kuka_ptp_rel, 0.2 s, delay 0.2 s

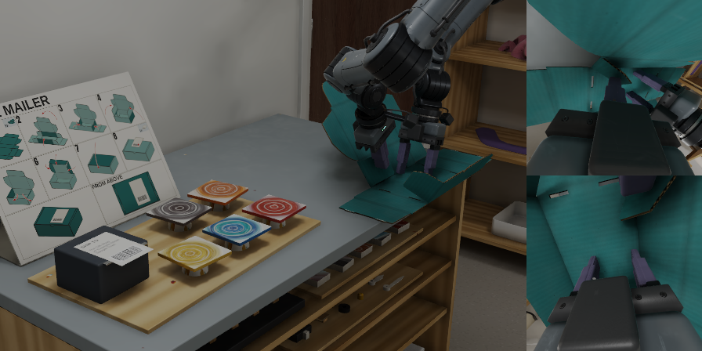R joints 53 12 -110 83 -42 -26 60, 310 42 858, -1 26 -97, 100 2 0, 59. L joints 18 42 -52 96 -57 -25 111, 345 136 900, 1 -42 -91, 2 -91 42, 0. Torso joints 717. Base. Camera -554 1672 1548, 59 -72 -36, -77 -63 1

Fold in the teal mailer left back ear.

R: GRIP(59.4)
L: PTP_REL {A1 -0.14, A2 1.56, A3 1.64, A4 -4.03, A5 0.85, A6 7.05, A7 -4.30}
